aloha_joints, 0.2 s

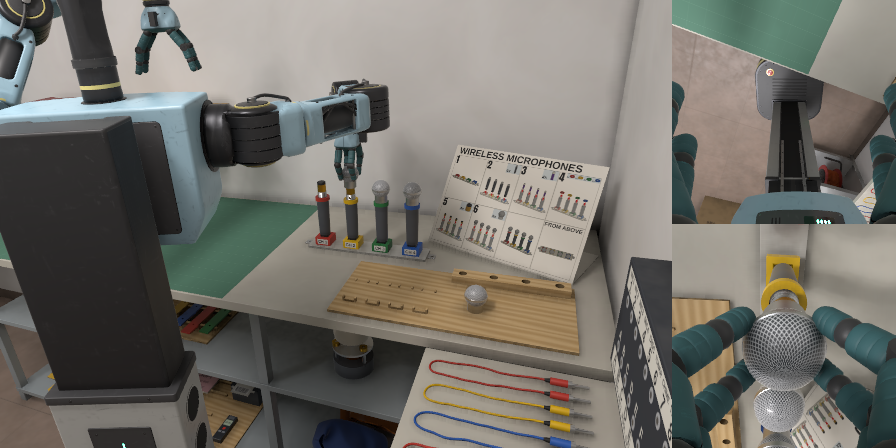R joints 89 51 -92 65 -89 86 -149, 573 -386 1015, 2 1 -100, 96 -29 2, 32, tips 19 -24 130, 19 24 130, -19 24 131, -19 -24 130. L joints 144 0 -129 51 -28 103 -51, 482 38 1338, 0 0 -100, 0 -100 0, 112, tips 19 66 131, 19 -66 131, -19 -66 131, -19 66 131. Torso joints 768. Base. Camera -741 -406 1441, 91 5 -40, 2 -100 -6
[2.519, -0.008, -2.244, 0.891, -0.483, 1.796, -0.890, 1.00, 0.019, 0.066, 0.131, 0.019, -0.066, 0.131, -0.019, -0.066, 0.131, -0.019, 0.066, 0.131, 1.558, 0.892, -1.610, 1.136, -1.559, 1.500, -2.606, 0.28, 0.019, -0.024, 0.130, 0.019, 0.024, 0.130, -0.019, 0.024, 0.131, -0.019, -0.024, 0.130, 0.768, 0.000, 0.000, 0.000]

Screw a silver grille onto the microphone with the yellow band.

[2.519, -0.007, -2.244, 0.892, -0.484, 1.796, -0.890, 1.00, 0.019, 0.066, 0.131, 0.019, -0.066, 0.131, -0.019, -0.066, 0.131, -0.019, 0.066, 0.131, 1.546, 0.915, -1.607, 1.166, -1.560, 1.472, -2.600, 0.15, 0.018, -0.014, 0.127, 0.019, 0.008, 0.125, -0.019, 0.008, 0.125, -0.019, -0.007, 0.125, 0.768, 0.000, 0.000, 0.000]
